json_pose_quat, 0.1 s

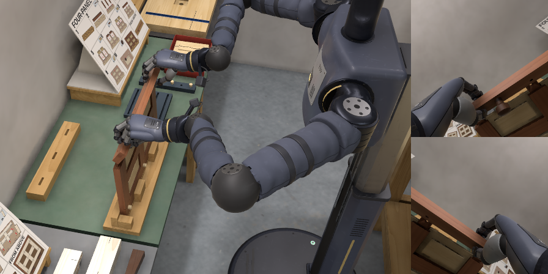R 577 -114 1117, 55 -5 -84, 83 -7 55, 14, tips 14 30 124, 23 59 125, 6 59 126, -10 43 56, -22 42 51. L 599 143 1116, 55 -5 -84, -83 7 -55, 14, tips 14 -31 125, 24 -60 125, 6 -61 125, -10 -43 56, -22 -42 51. Camera 353 1106 2125, 3 -71 -71, -99 -9 5
{"right": {"position": [0.577, -0.114, 1.117], "rotation": [0.212, 0.705, 0.648, 0.193], "gripper": 0.014, "thumb": [0.014, 0.030, 0.124], "index": [0.023, 0.059, 0.125], "middle": [0.006, 0.059, 0.126], "ring": [-0.010, 0.043, 0.056], "little": [-0.022, 0.042, 0.051]}, "left": {"position": [0.599, 0.143, 1.116], "rotation": [0.191, -0.648, 0.706, -0.212], "gripper": 0.014, "thumb": [0.014, -0.031, 0.125], "index": [0.024, -0.060, 0.125], "middle": [0.006, -0.061, 0.125], "ring": [-0.010, -0.043, 0.056], "little": [-0.022, -0.042, 0.051]}}

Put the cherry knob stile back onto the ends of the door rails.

{"right": {"position": [0.578, -0.115, 1.117], "gripper": 0.000, "thumb": [0.015, 0.046, 0.119], "index": [0.023, 0.054, 0.123], "middle": [0.006, 0.050, 0.123], "ring": [-0.011, 0.042, 0.056]}, "left": {"position": [0.600, 0.143, 1.116], "rotation": [0.192, -0.647, 0.706, -0.212], "gripper": 0.000, "thumb": [0.015, -0.046, 0.121], "index": [0.022, -0.049, 0.121], "middle": [0.006, -0.056, 0.124], "ring": [-0.010, -0.044, 0.055], "little": [-0.021, -0.042, 0.051]}}
